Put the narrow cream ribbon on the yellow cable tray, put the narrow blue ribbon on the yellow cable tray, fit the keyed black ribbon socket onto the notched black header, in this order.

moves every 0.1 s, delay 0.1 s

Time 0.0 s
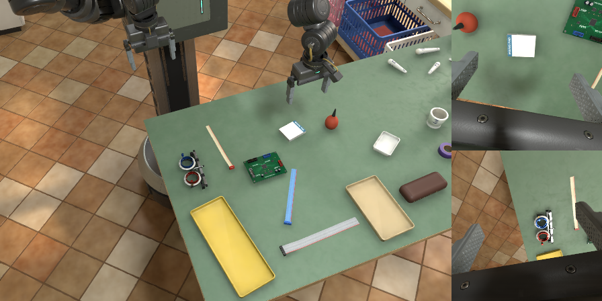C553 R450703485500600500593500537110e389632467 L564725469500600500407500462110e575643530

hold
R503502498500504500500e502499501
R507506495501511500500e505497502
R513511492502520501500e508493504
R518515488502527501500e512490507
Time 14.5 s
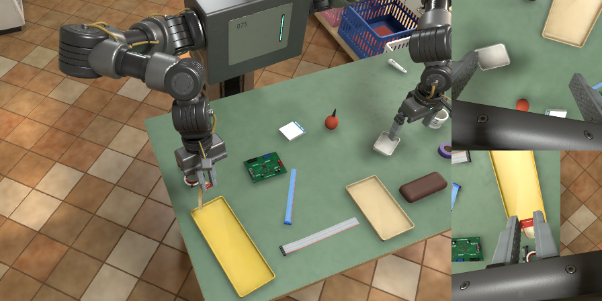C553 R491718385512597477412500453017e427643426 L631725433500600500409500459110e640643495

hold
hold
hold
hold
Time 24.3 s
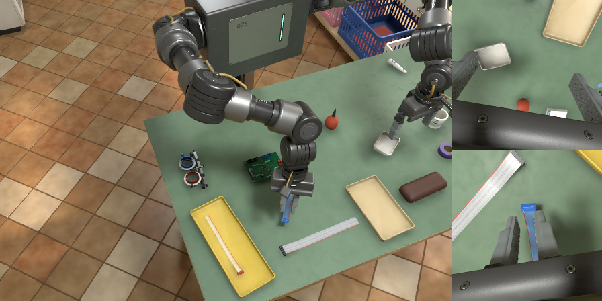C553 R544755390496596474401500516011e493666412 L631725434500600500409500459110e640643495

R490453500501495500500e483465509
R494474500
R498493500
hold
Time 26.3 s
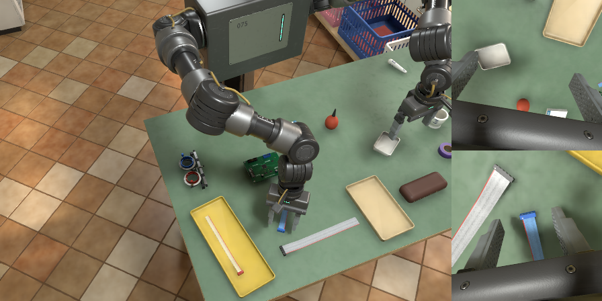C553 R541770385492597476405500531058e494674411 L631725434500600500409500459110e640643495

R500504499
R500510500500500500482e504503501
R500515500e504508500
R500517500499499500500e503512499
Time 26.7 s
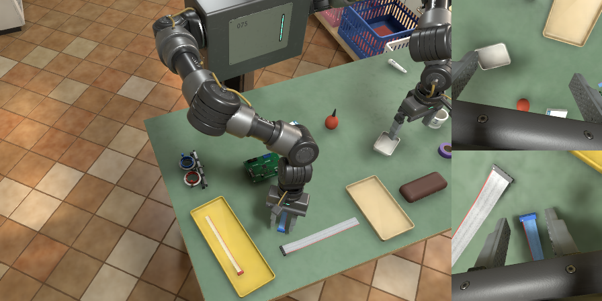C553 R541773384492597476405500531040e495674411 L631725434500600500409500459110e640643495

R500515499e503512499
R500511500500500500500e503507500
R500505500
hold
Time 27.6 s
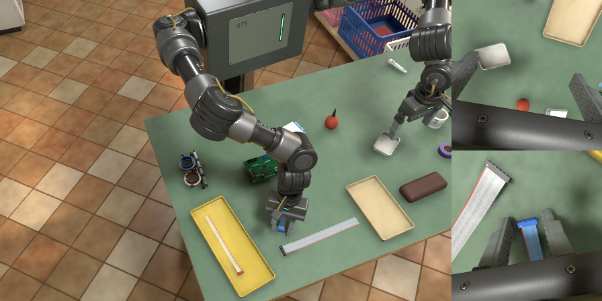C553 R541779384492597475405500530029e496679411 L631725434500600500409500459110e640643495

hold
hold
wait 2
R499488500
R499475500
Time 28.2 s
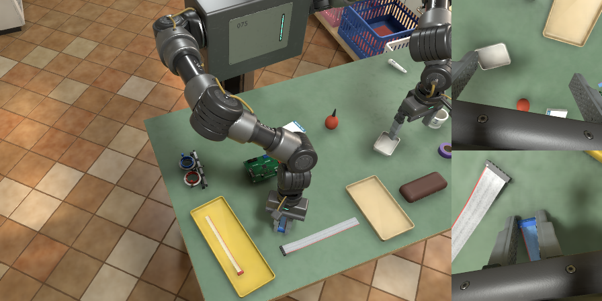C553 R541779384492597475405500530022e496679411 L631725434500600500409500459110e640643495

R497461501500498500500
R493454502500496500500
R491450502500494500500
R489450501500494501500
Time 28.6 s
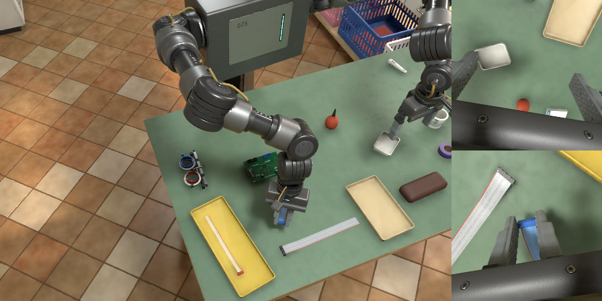C553 R540764384493596474404501527022e492669411 L631725434500600500409500459110e640643495

R490450501500494501500e483463508
R491449501501494500500e482463510
R490450502501494500500
R488451502500493500500e481464514
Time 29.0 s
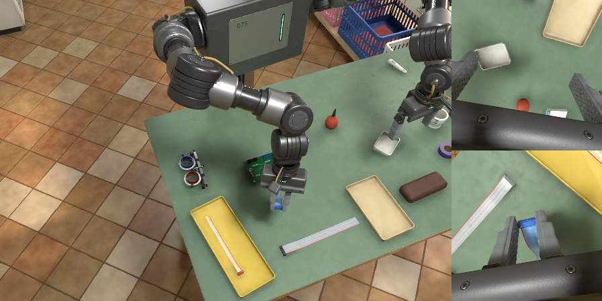C553 R536743385495596474402500519022e484653414 L631725434500600500409500459110e640643495

R482455502500490500500e475462516
R474461503500485500500e464468513
R463477505500480500500
R454492506501475500500
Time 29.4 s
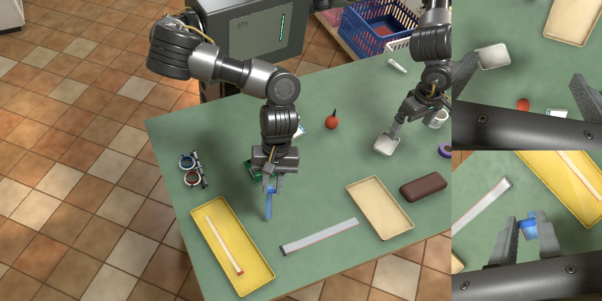C553 R529724386499596473400500504022e472639420 L632725434500600500409500459110e640643495

R450500506501473500500e433507500
R451501506501473500500
R459501506500478501500
R470500506500483501500
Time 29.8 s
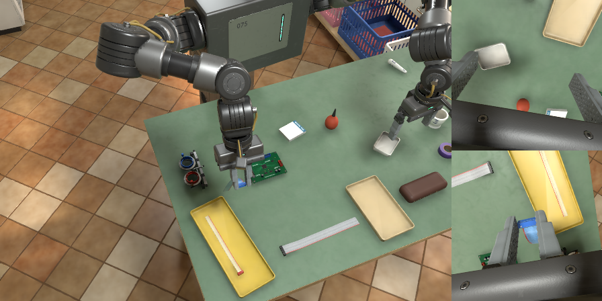C553 R509722389509596475406501467022e445640422 L631725434500600500409500459110e640643495

R485500504500490501500
R496500501
hold
hold
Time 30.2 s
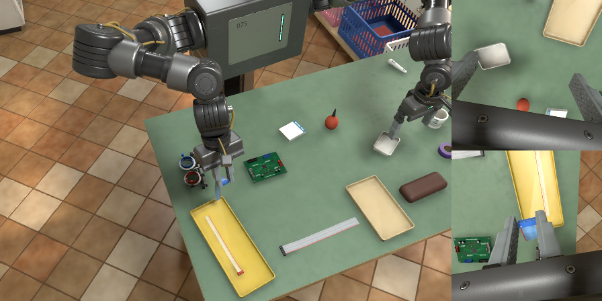C553 R501722391512597477412500452022e435642423 L631725434500600500409500459110e640643495

hold
hold
hold
hold
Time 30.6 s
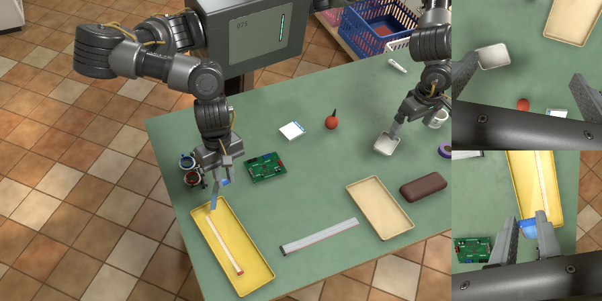C553 R501722391512597477412500452022e435642423 L631725434500600500409500459110e640643495

hold
hold
hold
hold
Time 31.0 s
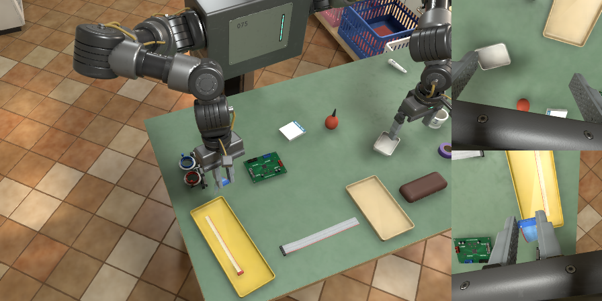C553 R501723391512597477412500452022e435642423 L631725434500600500409500459110e640643495

hold
R502509496
R504519491
R508528483
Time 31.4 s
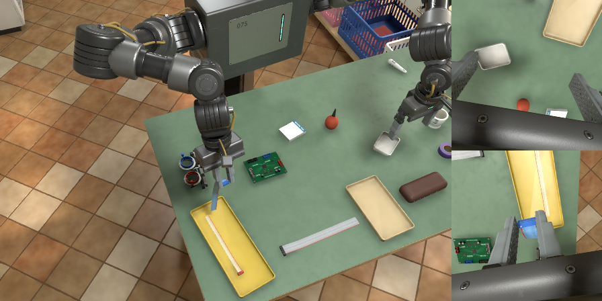C553 R501724390512597477412500452022e436643423 L631725434500600500409500459110e640643495

R513533476500499499500
R518533468e525518484
R522531463
R522532463
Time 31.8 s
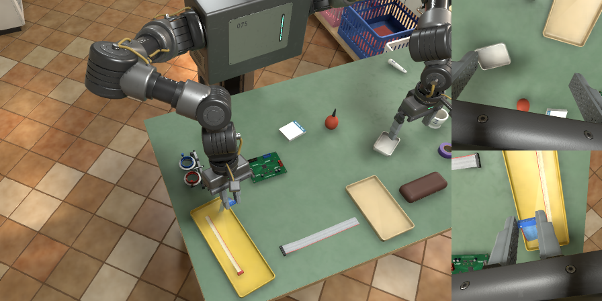C553 R506737381513597478413500451022e443650416 L631725434500600500409500459110e640643495

R520537467e528535482
R517541470e525537484
R515544473e525535487
R512545477
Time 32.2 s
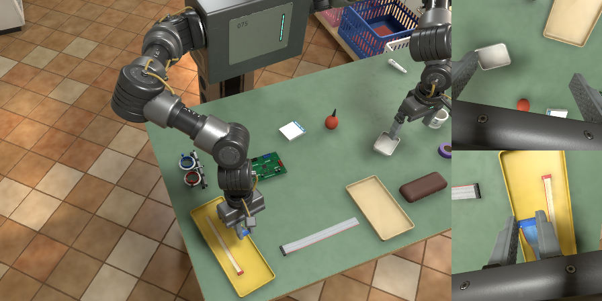C553 R514752366512597478413500451022e455662409 L631725434500600500409500459110e640643495

R510544483
R508541488
R505534492
R502524495
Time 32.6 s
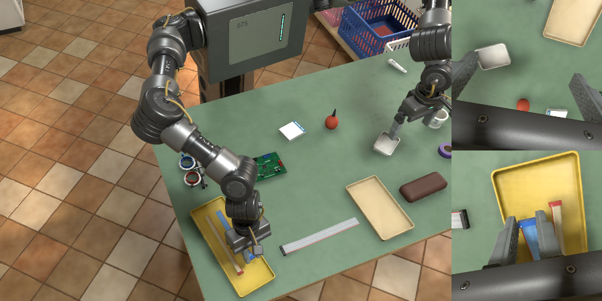C553 R518770359513597478413500451022e464676406 L631725434500600500409500459110e640643495

R501515498
hold
R500501500
hold
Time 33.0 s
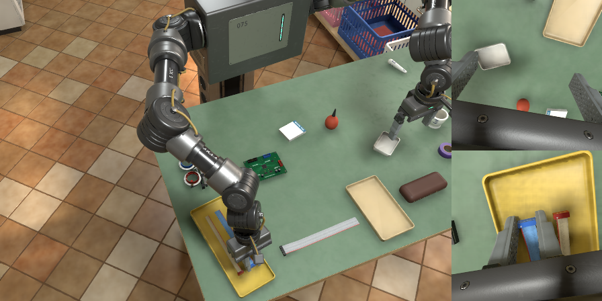C553 R519777357513597477413500451022e466681405 L631725434500600500409500459110e640643495

hold
R500500500500500500514
hold
hold
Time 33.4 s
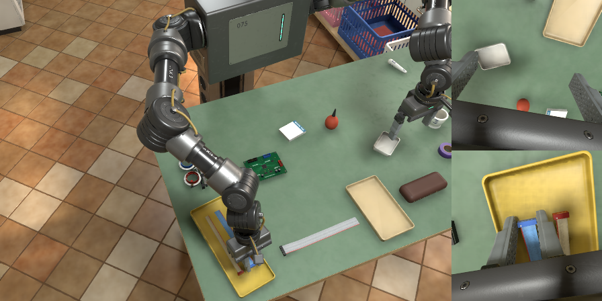C553 R519777357513597477413500451031e466681405 L631725434500600500409500459110e640643495

R500500501
R500499501
R500491500
R500481500
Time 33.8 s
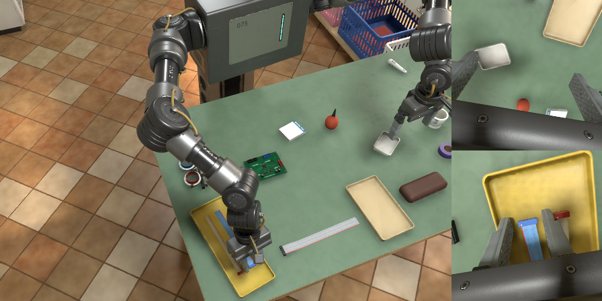C553 R519777357513597477413500451036e466681405 L631725434500600500409500459110e640643495

R500470500
R500464500
R500468500
R500476500
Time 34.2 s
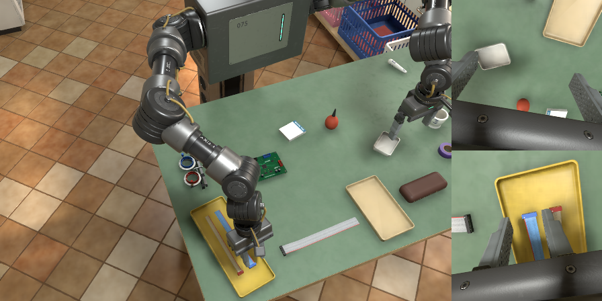C553 R519765357513596477413500451036e464674406 L631725434500600500409500459110e640643495

R500487500
hold
hold
R501492501502504501500
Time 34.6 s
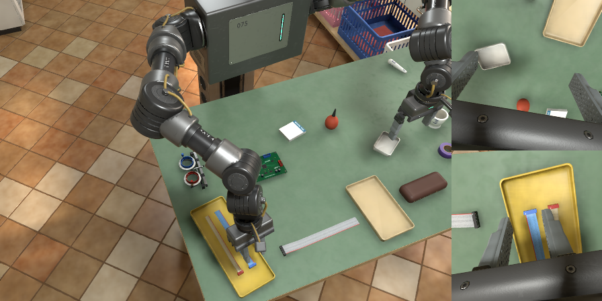C553 R519760357513597477413500451036e463670407 L631725434500600500409500459110e640643495

R502484503503508502500
R506485505506517503500
R509493508510524504500
R511498508513529504500
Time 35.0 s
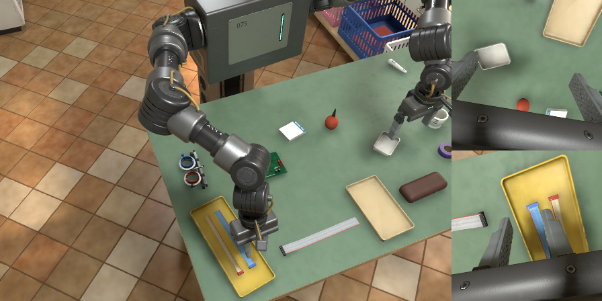C553 R521755359507598482406501467036e468668407 L631725434500600500409500459110e640643495

R511500508513529503500
R511501509513529501500
R512500510513529500500e535512507
R512500510513529499500e533509508
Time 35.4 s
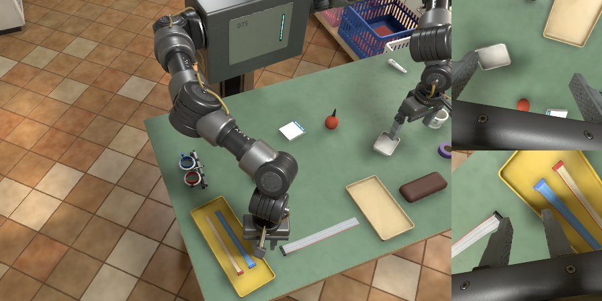C553 R525755362501600500400501509036e484672409 L631726434500600500409500459110e640643495

R514499509512528497503e525507507
R514499508511528496500e515508504
R514500508511529495508e504508500
R514500508511529493500e491506497
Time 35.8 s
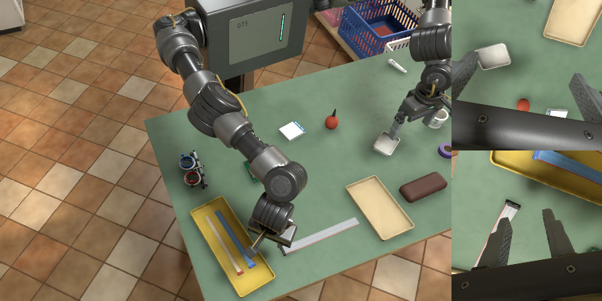C553 R532755366509598516413500549044e495676411 L631725434500600500409500459110e640643495

R515499507511529491508e478505492
R515500506509528491500e465505488
R515503506508528490506e455512487
R514514505506526490500e453523489
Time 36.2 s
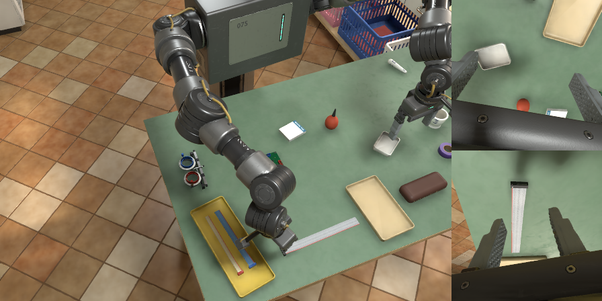C553 R538755369528593521440500580057e487678408 L631725434500600500409500459110e640643495

R512525503505522491500
R507530501502513494500
R503528500
R501518500
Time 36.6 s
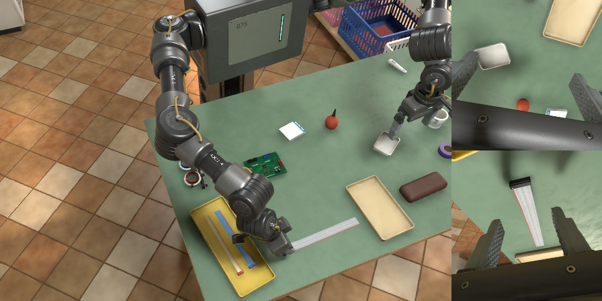C553 R542765370543589517463500593058e472689405 L631725434500600500409500459110e640643495

R501507501500500500500
R500501500
R499500500
R499502500500500500492
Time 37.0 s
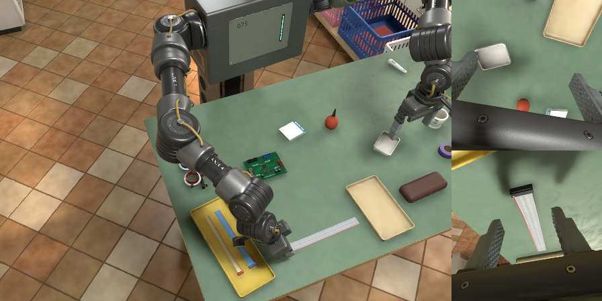C553 R542768370543588517463500593058e473692405 L631725434500600500409500459110e640643495

R499509500
R499516499500500500490
R499519499
R500516499
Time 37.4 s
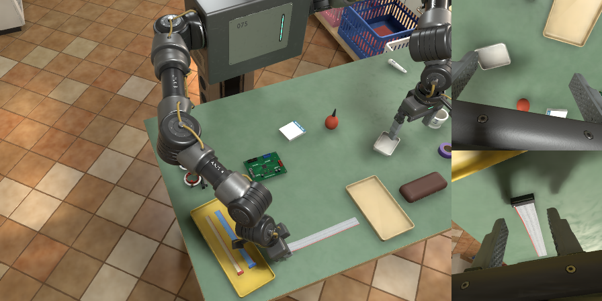C553 R542773369543588517463500593048e473694405 L631725434500600500409500459110e640643495

R500512500
R500507500
R500503500
hold
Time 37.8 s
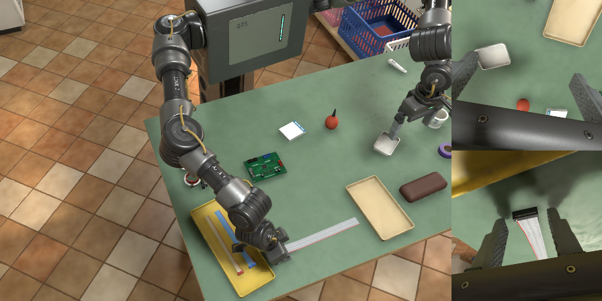C553 R542777369543588517463500593048e474697405 L631725434500600500409500459110e640643495

R500500500499500500460
R500500500500500500460
R500500500500500500460
R500500500500500500460
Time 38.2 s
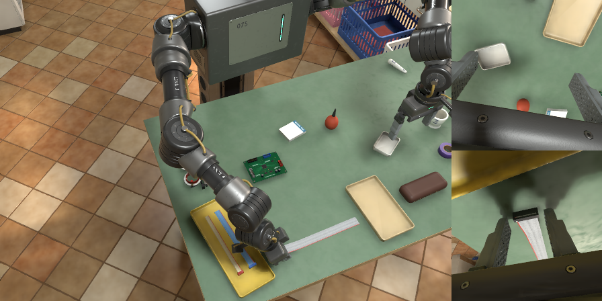C553 R542777369543588517463500593034e474698405 L631725434500600500409500459110e640643495

hold
hold
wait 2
R500487501
R500474501500499500500
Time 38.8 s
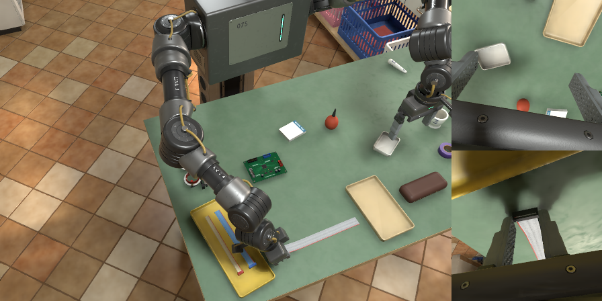C553 R542778369543589517463500593029e474698405 L631725434500600500409500459110e640643495

R499459504500496500500
R499451508500493500500
R498446510500491500500
R498447510500490501500
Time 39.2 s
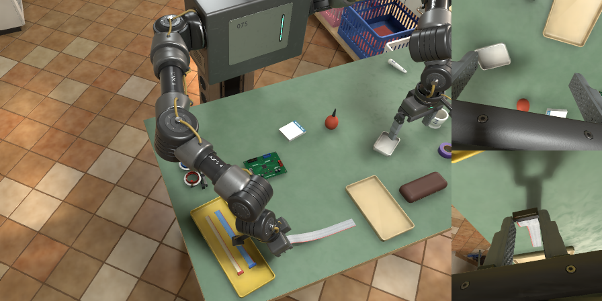C553 R542762371543589519459501591029e472688405 L631725434500600500409500459110e640643495

R498447510501490501500e506460505
R498447510501490500500e507456508
R498447510500490500500e507454511
R497446511500490500500e510453514
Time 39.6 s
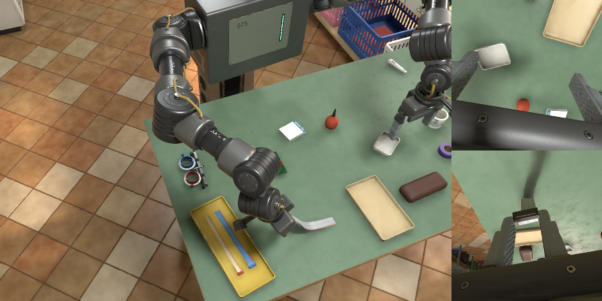C553 R541740374539589524447500585029e473672407 L631725434500600500409500459110e640643495

R496446513501490500500
R496448516501488500500
R494458527500484500500e503461517
R492469539500481500500
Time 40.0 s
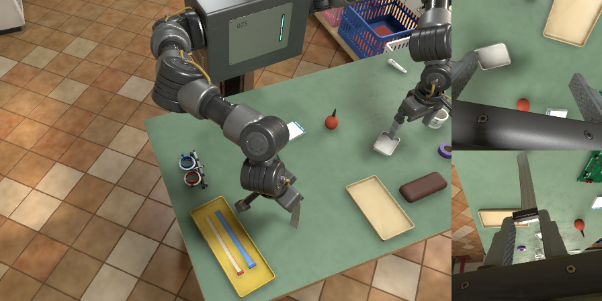C553 R539718380535588530434500575029e477654413 L631725434500600500409500459110e640643495

R488482549501479500500
R486492553501478500500
R486499555502478500500
R488500555502478500500
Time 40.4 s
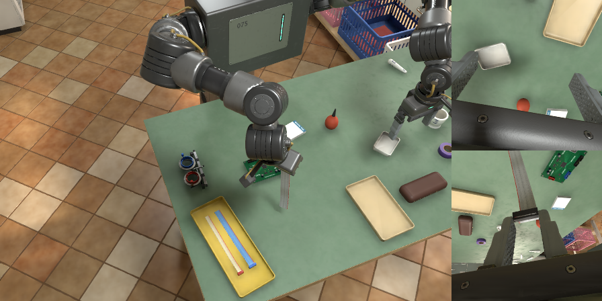C553 R536709399525589539415500553029e470643417 L631725434500600500409500459110e640643495

R489501555502478500500
R489500555501477500500
R488500555501477499500e493493504
R487500554501478499500
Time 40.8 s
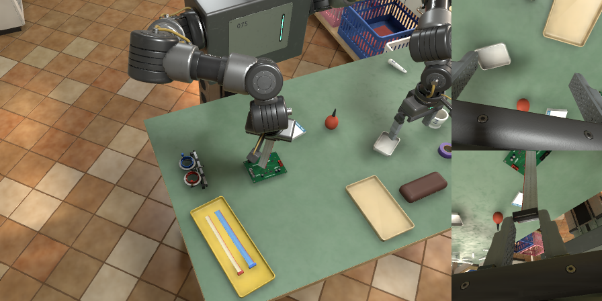C553 R531709421511588546403500524029e464641418 L631725434500600500409500459110e640643495

R486500554502478500500
R486500553502478500500
R486500553501479500500
R486500551501481500500
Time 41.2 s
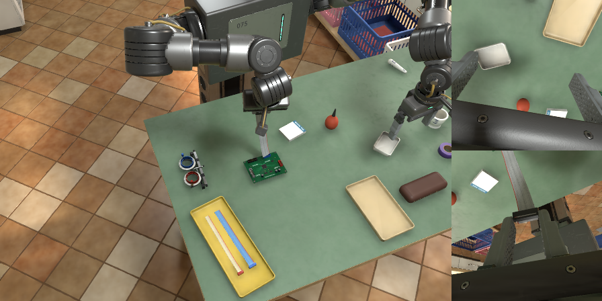C553 R526709444496587549400500492029e463639420 L631725434500600500409500459110e640643495

R488499543501484500500
R491500532502487500500
R495500518
R499500507501498500500
